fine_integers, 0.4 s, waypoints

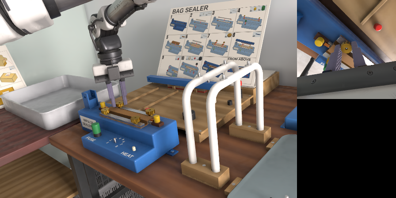R 643 99 62, -1 0 -100, 74 -67 0, 23. Base. Camera 113 -473 328, 71 62 -33, 60 -78 -15
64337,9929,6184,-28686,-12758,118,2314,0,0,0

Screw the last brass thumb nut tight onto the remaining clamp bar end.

64415,9985,6179,-31386,784,82,1398,0,-9,-1
